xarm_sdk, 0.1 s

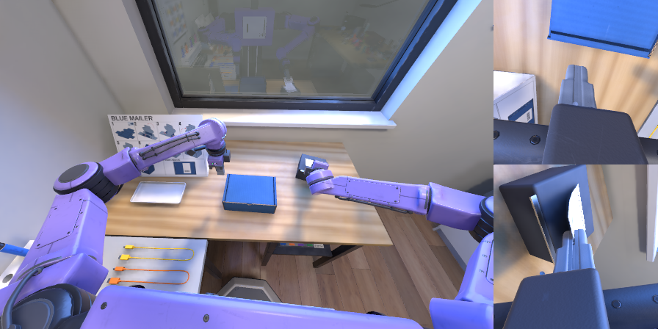R 601 -246 128, 79 -21 -58, 56 -15 82, 0. L 530 149 146, 0 0 -100, -100 -2 0, 0. Base. Head 5 50. Camera 129 7 682, 64 6 -77, 9 -100 0
right.set_servo_cartesian([600.8, -246.4, 128.4, 125.2, 0.1, 74.8])
right.set_gripper_position(3)
left.set_servo_cartesian([530.1, 149.3, 145.5, -180.0, -0.2, -88.9])
left.set_gripper_position(0)
base.move(0.0, 0.0, 0.0)
head.move(5.0, 49.9)

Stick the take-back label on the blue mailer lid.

right.set_servo_cartesian([599.9, -246.5, 171.2, 125.0, 0.0, 74.8])
right.set_gripper_position(4)
left.set_servo_cartesian([528.9, 149.5, 146.5, -179.8, 0.0, -88.8])
base.move(-0.1, 0.0, 0.0)
head.move(5.0, 50.0)
